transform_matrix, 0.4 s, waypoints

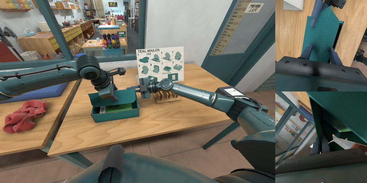R 522 -48 147, 33 91 -27, -62 0 -78, 8. L 475 26 172, 35 -25 -90, -93 1 -36, 53. Base. Head -11 41. Camera 112 -17 492, 74 -15 -66, -20 -98 0
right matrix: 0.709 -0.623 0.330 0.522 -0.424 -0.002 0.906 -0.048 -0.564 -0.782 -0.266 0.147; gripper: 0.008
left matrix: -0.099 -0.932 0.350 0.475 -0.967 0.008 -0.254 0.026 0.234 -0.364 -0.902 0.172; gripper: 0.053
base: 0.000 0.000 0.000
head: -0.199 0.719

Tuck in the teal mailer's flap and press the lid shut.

right matrix: 0.729 -0.600 0.330 0.519 -0.411 0.002 0.912 -0.047 -0.547 -0.800 -0.245 0.147; gripper: 0.000
left matrix: -0.107 -0.919 0.379 0.476 -0.970 0.013 -0.243 0.027 0.219 -0.394 -0.893 0.165
head: -0.198 0.719
